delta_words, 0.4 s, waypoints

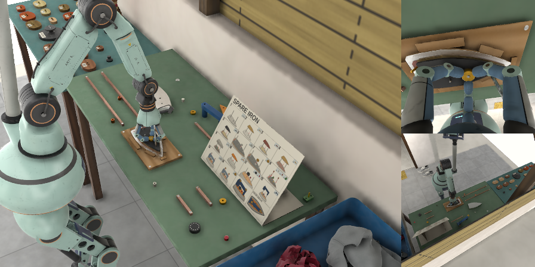R -197 1208 1448, 3 100 -5, -11 -5 -99, 20, tips 0 -18 132, 17 8 132, -15 10 131. Base. Camera 1246, 0 63 78, 100 0 0

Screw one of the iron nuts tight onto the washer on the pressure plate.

R right 0 tipnear 1 ccw 43 tipleft 2 open 4t500499500i501501500m499501500 B500500500
